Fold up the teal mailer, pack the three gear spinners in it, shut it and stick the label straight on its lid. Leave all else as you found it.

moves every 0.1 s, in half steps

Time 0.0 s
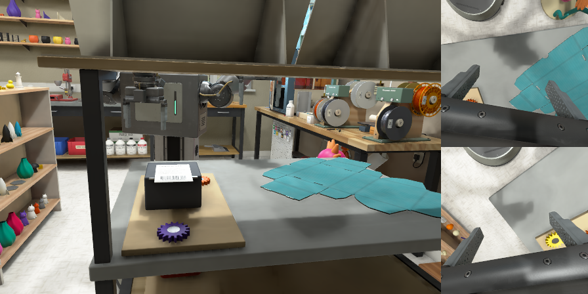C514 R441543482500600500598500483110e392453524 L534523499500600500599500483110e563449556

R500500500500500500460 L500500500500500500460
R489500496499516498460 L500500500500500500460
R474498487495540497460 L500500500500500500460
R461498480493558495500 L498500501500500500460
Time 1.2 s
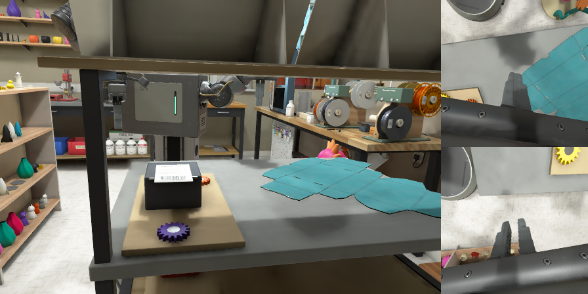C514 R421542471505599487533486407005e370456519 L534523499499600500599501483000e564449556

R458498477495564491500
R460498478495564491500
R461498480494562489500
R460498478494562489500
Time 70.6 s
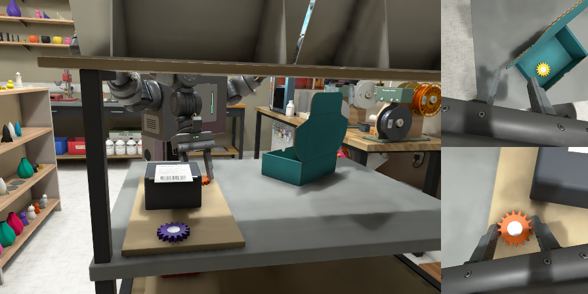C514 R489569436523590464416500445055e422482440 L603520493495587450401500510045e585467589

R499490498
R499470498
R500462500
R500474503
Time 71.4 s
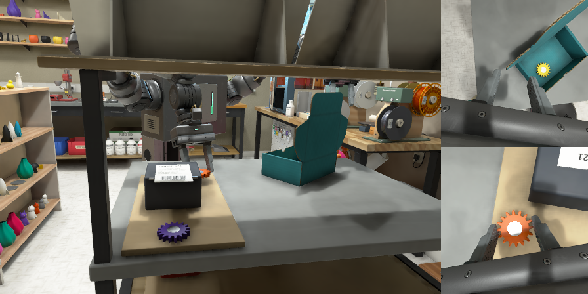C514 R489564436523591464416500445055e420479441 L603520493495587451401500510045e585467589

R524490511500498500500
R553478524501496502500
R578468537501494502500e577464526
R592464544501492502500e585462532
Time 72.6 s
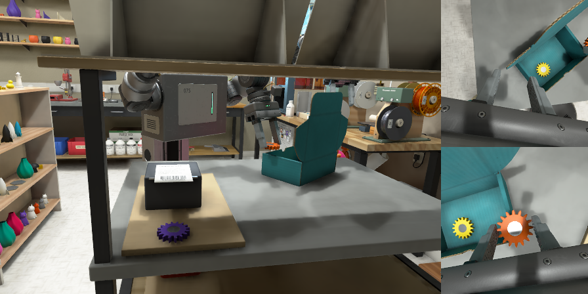C514 R542549461526592470425500434055e466468463 L603520493495587450400500510045e585467589

R593498546502492499500
R578502540500492500500
R547504524
R517502509
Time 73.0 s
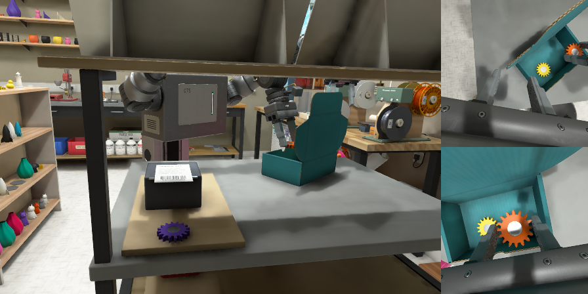C514 R556549468527592472428499431055e479470472 L603520494495587450401500510045e585467589

hold
R497498500
hold
hold
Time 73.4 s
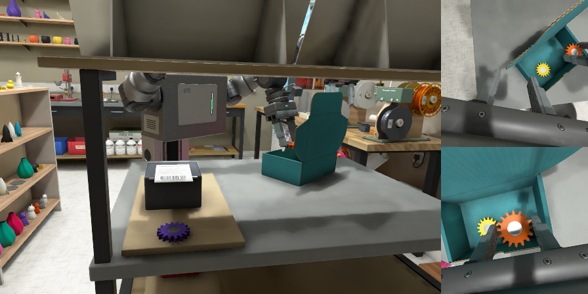C514 R556549468527592472428500431055e479470472 L603520493495587450401500510045e585467589

R502536499
R500574497
R499598498
R500592500
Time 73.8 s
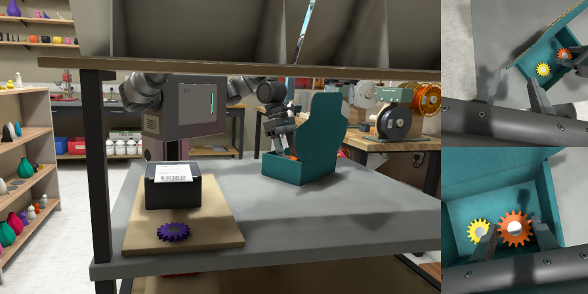C514 R556563467527592472428500431055e482477470 L603520493495587451401500510045e585467589

R500568500
R500542503
R498518501
hold
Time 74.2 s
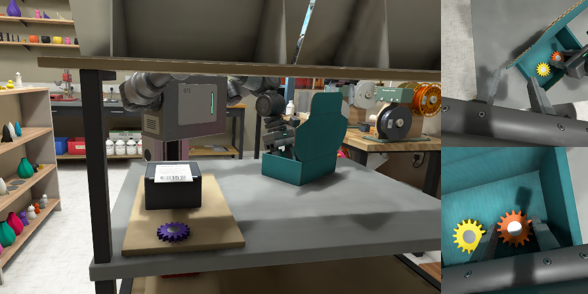C514 R556571467527592472428500430055e484484468 L603520493495587450401500510045e585467589

hold
hold
R500498500500500500510
R500490500
R500458500e492470509
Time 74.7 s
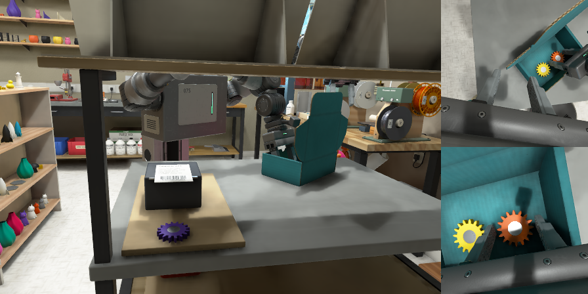C514 R556570467527592472428500430065e484483468 L603520493495587450401500510045e585467589

R497424500e483448514
R489396493e468434511
R472396484500498500500e452436500
R440422461499496498500
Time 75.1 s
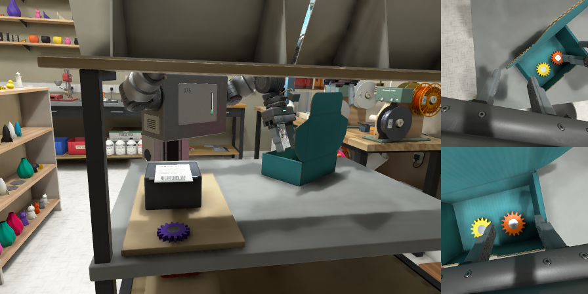C514 R552551465528592472429500430065e478472469 L603520494495587450401500510045e585467589

R410460439498494497500
R393482427496492495500
R389486428495490494500
R388484431493490495500e369492441
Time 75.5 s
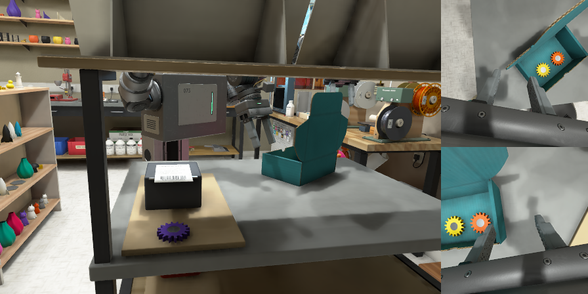C514 R531546451533590471433500426065e456467456 L603520493495587451401500510045e585467589

R386484435493490495500e362498449
R386486437494488492500e354508455
R383488440493486491500
R381490444491486489500
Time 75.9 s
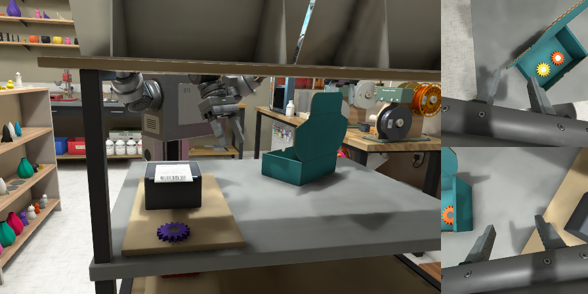C514 R508544439541586469440500420065e426469447 L603520493495587450401500510045e585467589

R381490447492484486500
R379490451490484485500
R377494452491482482507
R379498448489482480500e318616522
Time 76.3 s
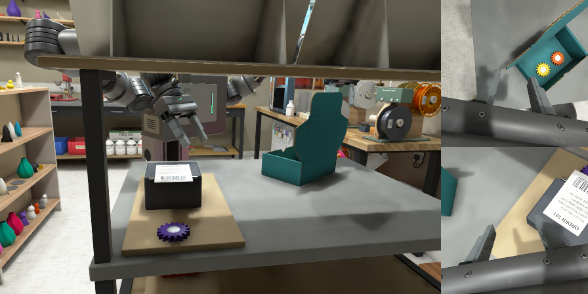C514 R483542429554578469450501413070e390484444 L603520493495587450401500510045e585467589

R381502441489480480500e333632538
R390506432489480480500
R395510426489482480500
R403514414489484480500
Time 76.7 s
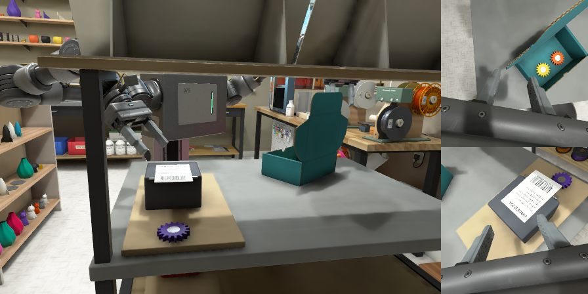C514 R461543415569567472462500408072e361511454 L602520493495587450401500510045e585467589

R411518407491486482500
R422522399492486483500
R435528393494488487500
R456534384496488488500
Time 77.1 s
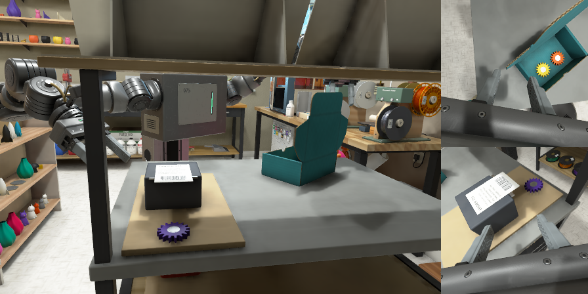C514 R446548395578558477471500404072e354522460 L602519493495587450401500510045e585467589

R480540383497488492500
R520546397502488499500
R556550417507488505500
R577544446508492507500e601466437
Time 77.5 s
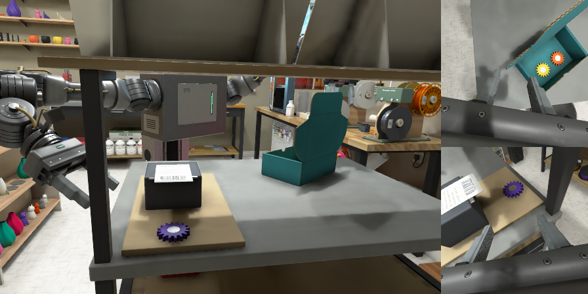C514 R450557375580558485480503402072e367512449 L602519493496587450401501510045e585467589

R578536466506494508500
R565526482506496508500
R552518489505498506500
R542514492504498505500
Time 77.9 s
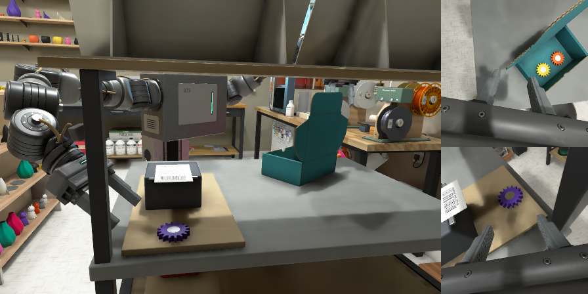C514 R462563371578562490482506402072e382509441 L602520493495587450401500510045e585467589

R533512494502498503500
R519506495
hold
hold
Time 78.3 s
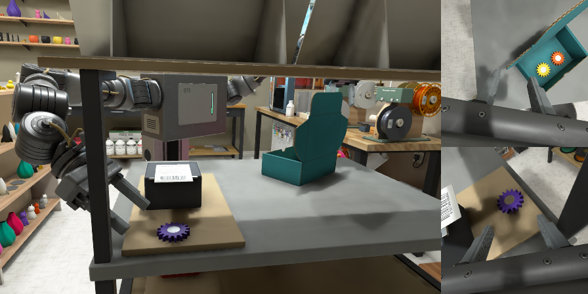C514 R465564370577563491483507402072e387509439 L603520493495587451401500510045e585467589

hold
hold
R521508501493500491497
R540516502485502481500
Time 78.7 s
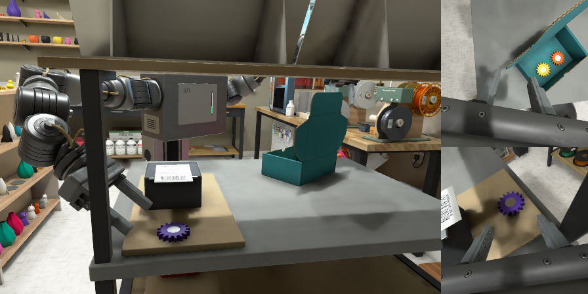C514 R468565371580559489483504402069e386510439 L603520493495587450401500510045e585467589

R548520500481500477500
R549516494483500478500
R548512493488500484500
R545508495495500491500
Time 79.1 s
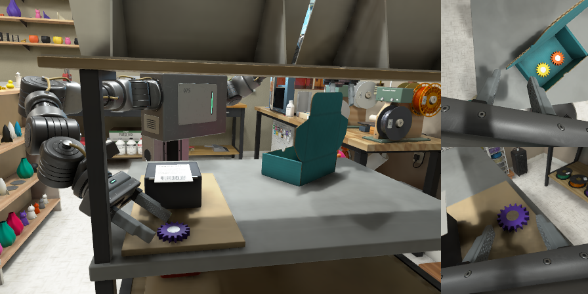C514 R478568369586548483483496402069e386517439 L602520493495587451401500510045e585467589

R537504496
R530502496
R519502498
hold
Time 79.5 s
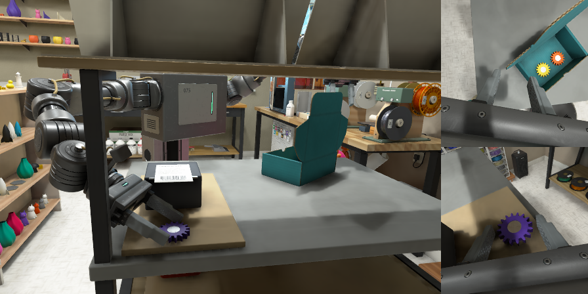C514 R483568369587547484483497401069e391519437 L603520493495587450401500510045e585467589

hold
R500500500500500500460
R500500500500500500460
R500500500498500501460
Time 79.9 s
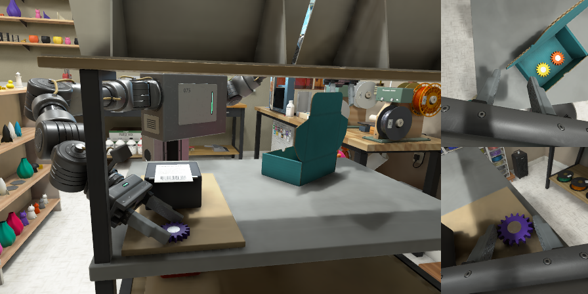C514 R483568369587546484483497401056e391519437 L603520493495587450401500510045e585467589

R500500500498500501460
R500500500500500500490
R500500500500500500490
R500500500500500500490
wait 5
R488498502
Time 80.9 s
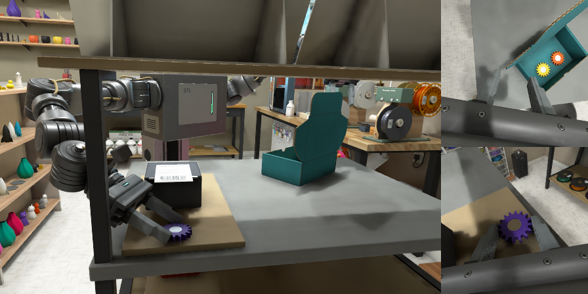C514 R483568369587547483483497402055e391519437 L603520493495587450401500510045e585467589

R480496503
R468494505
R462492507
R451488509501500502500
